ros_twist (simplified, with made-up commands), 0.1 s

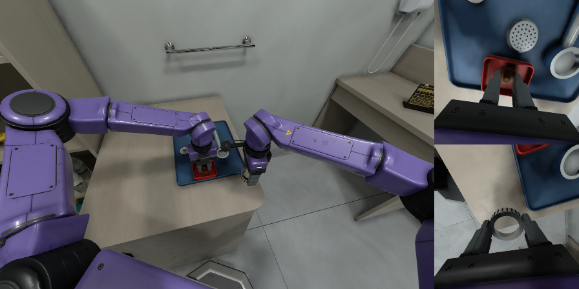R 449 -2 85, 0 0 -100, 93 36 0, 59. L 463 171 35, 0 0 -100, 49 -87 0, 26. Base. Head 16 48. Camera 126 22 565, 65 19 -74, 27 -96 0

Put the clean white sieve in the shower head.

right_twist: {linear: {x: 0.000, y: 0.000, z: 0.000}, angular: {x: 0.00, y: 0.00, z: 0.00}}
right_gripper: {position: 0.050}
left_twist: {linear: {x: 0.014, y: 0.026, z: 0.075}, angular: {x: 0.00, y: 0.00, z: 0.00}}
left_gripper: {position: 0.026}
cmd_vel: {linear: {x: 0.000, y: 0.000}, angular: {z: 0.00}}
head: {pan: 0.00, tilt: 0.00}
